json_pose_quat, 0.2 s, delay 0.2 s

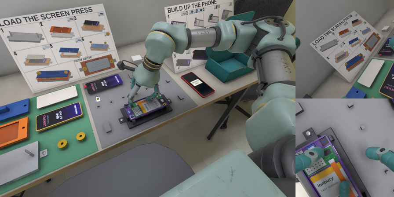R 448 -173 864, 16 29 -94, 52 -84 -16, 72, tips 0 -45 147, 39 23 146, -36 20 144. L 502 277 1047, 75 -66 -6, -66 -75 -1, 142, tips 0 82 147, 71 -41 147, -71 -41 147. Base. Head -27 49. Camera 91 -35 1284, 58 -30 -76, -45 -89 0
{"right": {"position": [0.448, -0.173, 0.864], "rotation": [0.118, -0.952, -0.257, -0.118], "gripper": 0.072, "thumb": [0.000, -0.045, 0.147], "index": [0.039, 0.023, 0.146], "middle": [-0.036, 0.020, 0.144]}, "left": {"position": [0.502, 0.277, 1.047], "rotation": [0.240, 0.680, -0.261, 0.642], "gripper": 0.142, "thumb": [0.000, 0.082, 0.147], "index": [0.071, -0.041, 0.147], "middle": [-0.071, -0.041, 0.147]}, "base": [0.000, 0.000, 0.000], "head": [-0.471, 0.855]}

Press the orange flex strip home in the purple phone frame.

{"right": {"position": [0.449, -0.171, 0.856], "rotation": [0.124, -0.951, -0.257, -0.121], "gripper": 0.077, "thumb": [0.000, -0.045, 0.146], "middle": [-0.042, 0.025, 0.148]}, "left": {"position": [0.503, 0.277, 1.047]}}
